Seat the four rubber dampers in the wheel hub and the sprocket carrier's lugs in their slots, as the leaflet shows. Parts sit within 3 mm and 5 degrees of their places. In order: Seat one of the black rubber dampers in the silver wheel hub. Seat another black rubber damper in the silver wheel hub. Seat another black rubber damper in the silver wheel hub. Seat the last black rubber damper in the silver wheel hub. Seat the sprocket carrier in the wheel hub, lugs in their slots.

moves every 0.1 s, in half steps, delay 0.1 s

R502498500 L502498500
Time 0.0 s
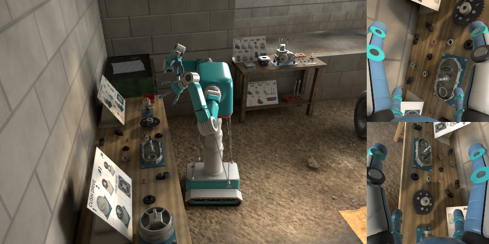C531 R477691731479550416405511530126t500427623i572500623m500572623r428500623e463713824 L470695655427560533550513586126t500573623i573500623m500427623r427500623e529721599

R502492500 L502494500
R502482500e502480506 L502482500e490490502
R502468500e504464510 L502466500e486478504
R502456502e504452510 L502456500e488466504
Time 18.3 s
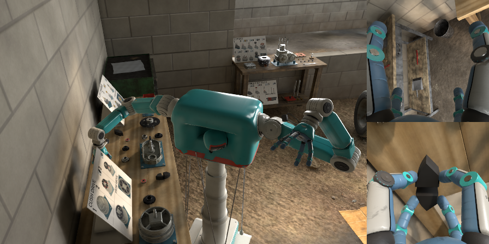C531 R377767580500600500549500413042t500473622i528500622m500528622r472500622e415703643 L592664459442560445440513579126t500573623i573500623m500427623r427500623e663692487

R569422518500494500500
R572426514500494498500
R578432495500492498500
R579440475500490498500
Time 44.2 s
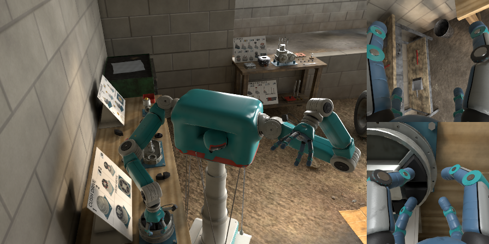C531 R465762459500600500442500418052t500467623i533500623m500533623r467500623e432707525 L592664458442560445440513579126t500573623i573500623m500427623r427500623e663692487

R506434510492502498500e474472507
R513420518486502500500
R521426527478504499500
R527438537472504497500
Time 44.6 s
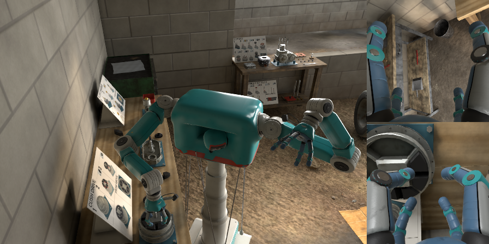C531 R467748461500600492441494419052t500467623i533500623m500533623r466500624e428702526 L592664458442560445440513579126t500573623i573500623m500427623r427500623e663692487

R534452547468506497500
R540462557470508497500
R546476569482508495500
R549486578492508492500
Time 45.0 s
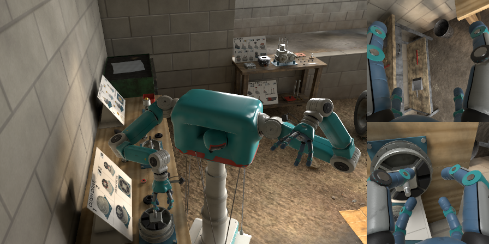C531 R475738472502595470437478426052t500467623i533500623m500533623r466500624e419703533 L592664458442560445440513579126t500573623i573500623m500427623r427500623e663693487

R549494584496508492500
R547498585498508494500
R541500577498506494500
R534500567498506494500e502512504
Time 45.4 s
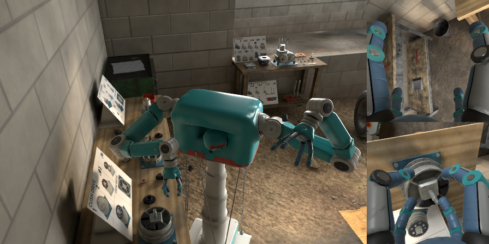C531 R486737492506594465431479431052t500467623i533500623m500533623r466500624e418709537 L593664458442560445440513579126t500573623i573500623m500427623r427500623e663692487

R526500555498506496500e498494498
R517500539498504498500e496484496
R509498522e496488498
Re498494500
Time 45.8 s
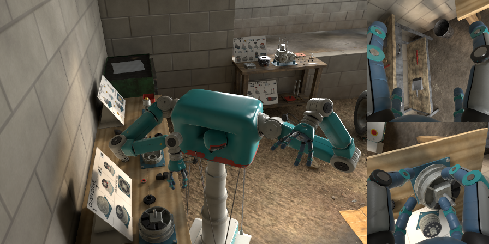C531 R490738501507593463428479434052t500467623i533500623m500533623r466500624e418707537 L593664458442560445440513579126t500573623i573500623m500427623r427500623e663692487

hold
hold
hold
R502488500e508508502 L500486502e498492498
R502472500e514510506 L500470502e496476496
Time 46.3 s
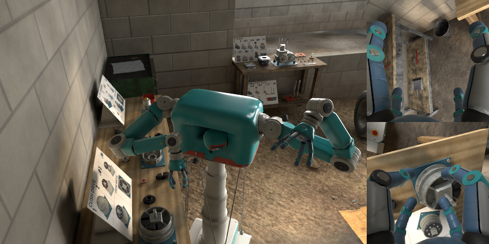C531 R490738501507593464428479434052t500467623i533500623m500533623r466500624e418707537 L592664458442560445440513579126t500573623i573500623m500427623r427500623e663692487

R500460502e516502507 L500458502e496464494
R500458502e516498507 L500458502e496464496
R500464502e518502509 L500464502e496470496
R500478500e518514509 L502478500e496484496
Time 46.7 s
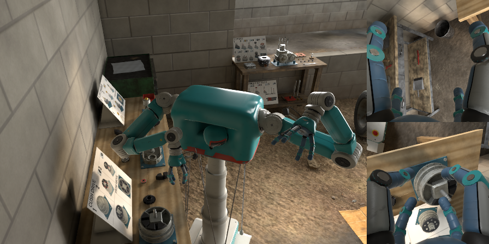C531 R490730501507593464428480434052t500467623i533500623m500533623r466500624e421708538 L592656459442560445440513579126t500573623i573500623m500427623r427500623e662685486

R500494502e514518506
L500498502
L500498502
hold
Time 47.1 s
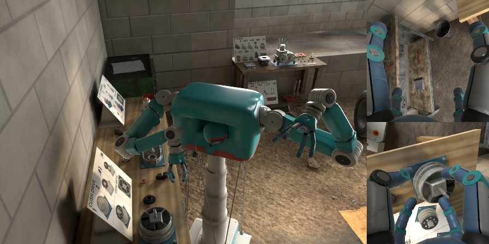C531 R490728501507593464428480434052t500467623i533500623m500533623r466500624e423710540 L593654458442560445440513579126t500573623i573500623m500427623r427500623e662683485

hold
B500500494
B500500482
B500500464
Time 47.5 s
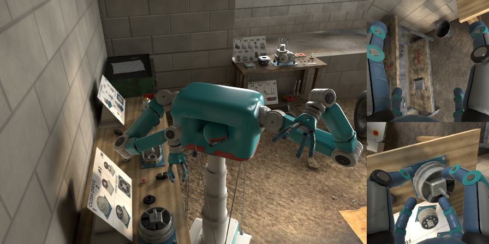C531 R489728501506593464427480435052t500467623i533500623m500533623r466500624e423710542 L591654457441560446441513580126t500573623i573500623m500427623r427500623e660683483

L498496502 B500499450
R498498500 B500498440
L498498498 B500497433
B500495430
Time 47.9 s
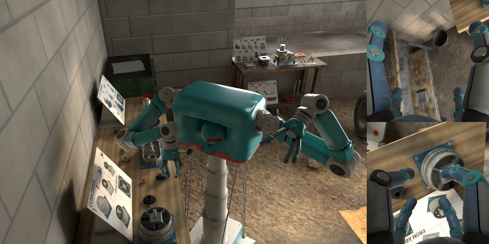C531 R481728509501593463418480446052t500467623i533500623m500533623r466500624e421710555 L575654451434560455453513587126t500573623i573500623m500427623r427500623e651683469

R500498502 B500493435
B500492444
B500490457
B500489472
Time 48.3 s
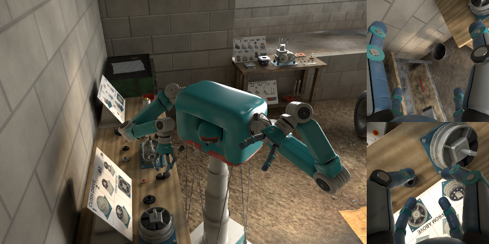C531 R471728520494593463409480463052t500467623i533500623m500533623r466500624e422710580 L553654444427560469471513595126t500573623i573500623m500427623r427500623e627683446

B499487488
R502496498 L504498502
R506496500
hold
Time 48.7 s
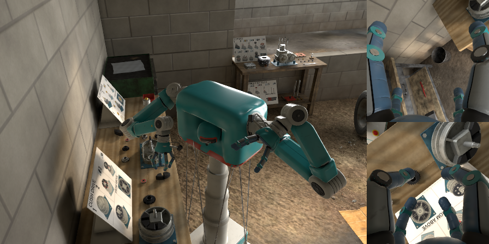C531 R471728521493593464409480465052t500467623i533500623m500533623r466500624e423710581 L551654444426560470473513595126t500573623i573500623m500427623r427500623e625683444

hold
hold
hold
hold
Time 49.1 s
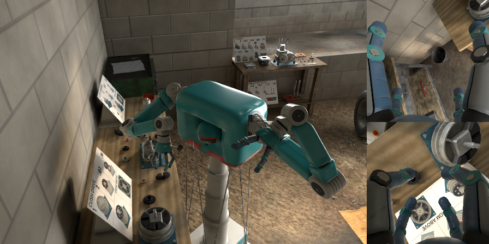C531 R470728521493593464409480465052t500467623i533500623m500533623r466500624e423710581 L550654444426560470473513595126t500573623i573500623m500427623r427500623e625683444

R480502509500500502500t500495500i505500500m500505500r496500500e483488523 B500500500
R457508517500502504500e472484549
R433514526500504504500e470488571
R421518535500504504500t500498500
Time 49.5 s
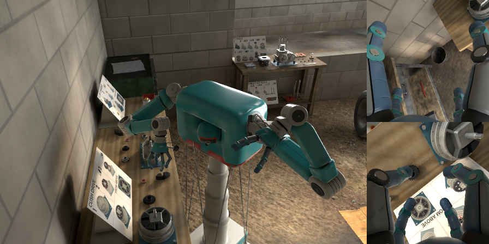C531 R464729523491593464409478466060t500463623i537500623m500536623r463500624e420708586 L550654443426560470473513595126t500573623i573500623m500427623r427500623e624683443

R413518543502504506500
R410518549504504508500m500501500
R410518555504504508500
R414518561504504510500
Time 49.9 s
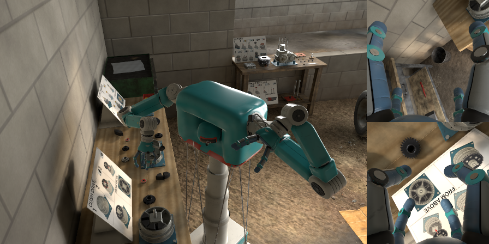C531 R444734532486593466409475468062t500462623i538500623m500538623r463500624e414705607 L550654444426560470473513595126t500573623i573500623m500427623r427500623e625683443

R420518567506506510500
R424516571508506510500
R426514572508506510500
R428514574508506510500e513450586
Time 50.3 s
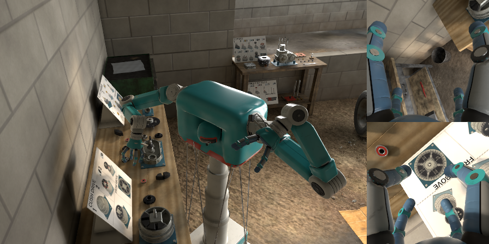C531 R426739547478593472409470470062t500462623i538500623m500538623r463500624e414699629 L550654444426560470473513595126t500573623i573500623m500427623r427500623e625683443

R431516578508504510500
R433514580508504510500
R437514582508506508500
R437514584510506508500
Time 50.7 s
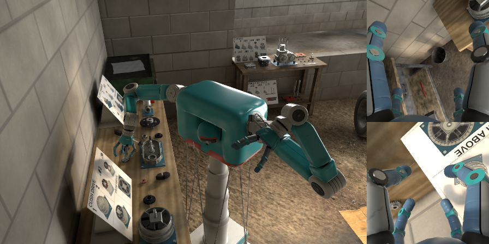C531 R410743565471593478411465472062t500462623i538500623m500538623r462500624e418687647 L550654444426560470473513595126t500573623i573500623m500427623r427500623e625683444

R441516586510506508500
R443514586510506508500
R447514590510504508500
R451514592510504506500
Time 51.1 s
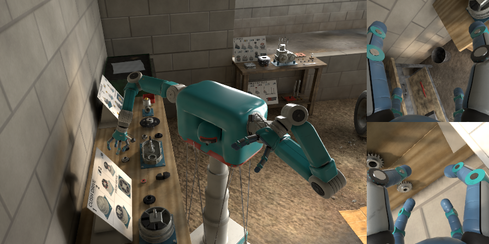C531 R397747584465593487411463473062t500462623i538500623m500538623r462500624e424674658 L550654444426560470473513595126t500573623i573500623m500427623r427500623e625683444

R453516594510506506500
R455516594510506506500
R461516595510506502500
R465516599508504500500
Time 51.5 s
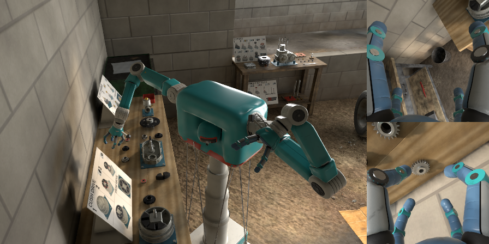C531 R386751605461592495412462473062t500462623i538500623m500538623r462500624e429661662 L550654444426560470473513595126t500573623i573500623m500427623r427500623e625683444

R467516601506504498500
R471516601506504494500
R475518601506504492500
R477518603504504490500
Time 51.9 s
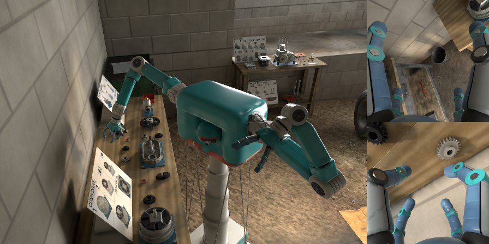C531 R379755627465594501410466474062t500462623i538500623m500538623r462500624e432651662 L550654444426560470473513595126t500573623i573500623m500427623r427500623e625683444

R481518603502502486500
R485518605499502484500
R487518604499502484500
R489518604499502482500
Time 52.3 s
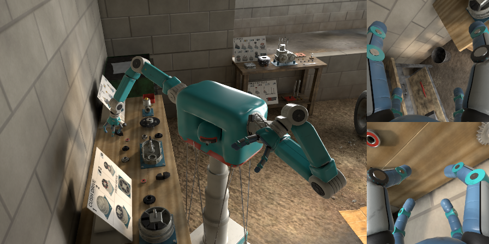C531 R376760650475597503406476476062t500462623i538500623m500538623r462500624e432650662 L550654444426560470473513595126t500573623i573500623m500427623r427500623e625683444

R493518602497502480500
R493518600497502478500
R495518594497500480500
R495516582497500484500
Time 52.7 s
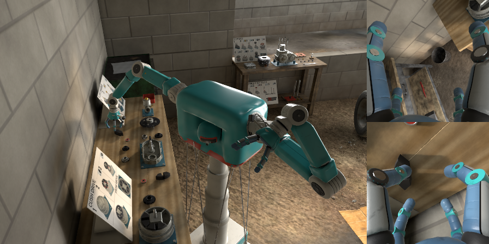C531 R374765672491600501403491478063t500462623i538500623m500538623r462500624e432659665 L550654444426560470473513595126t500573623i573500623m500427623r427500623e625683444

R496512566498500488500
R498508548500502490500
R499502526
R500498510
